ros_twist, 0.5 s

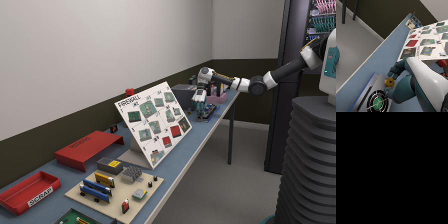R 573 -285 54, 0 0 -100, 26 96 0, 29, tips 16 25 124, 24 69 125, 5 68 124, -9 41 57, -22 41 52. Base. Camera 563 857 479, 18 -92 -34, -98 -16 -6

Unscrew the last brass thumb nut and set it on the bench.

twist: {linear: {x: -0.003, y: 0.001, z: 0.000}, angular: {x: -0.01, y: 0.01, z: -1.94}}
gripper: {position: 0.033}
thumb: {thumb_x: -0.001, thumb_y: 0.002, thumb_z: 0.000}
index: {index_x: 0.000, index_y: 0.000, index_z: 0.000}
middle: {middle_x: 0.002, middle_y: -0.001, middle_z: 0.002}
ring: {ring_x: -0.002, ring_y: 0.000, ring_z: 0.012}
little: {little_x: 0.001, little_y: -0.003, little_z: 0.009}
cmd_vel: {linear: {x: 0.000, y: 0.000}, angular: {z: 0.000}}
